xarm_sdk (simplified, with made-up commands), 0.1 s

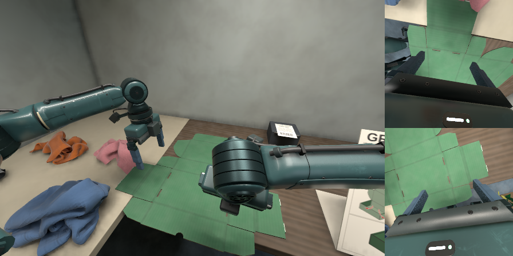R 382 38 132, 50 1 -87, 0 -100 -1, 110. L 452 310 125, 1 -11 -99, 100 0 1, 110. Base. Head 22 30. Camera 114 34 461, 81 32 -50, 37 -93 0
right.set_servo_cartesian([382.1, 38.3, 131.8, -179.6, -29.9, -0.2])
right.set_gripper_position(850)
left.set_servo_cartesian([452.1, 310.1, 125.1, 179.6, 6.5, 90.2])
left.set_gripper_position(850)
base.move(0.0, 0.0, 0.0)
head.move(21.6, 29.9)

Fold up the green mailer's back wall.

right.set_servo_cartesian([382.0, 37.9, 131.9, -179.5, -29.9, -0.3])
left.set_servo_cartesian([452.0, 309.7, 125.3, 179.6, 6.4, 90.2])
base.move(14.6, 28.3, 1.3)
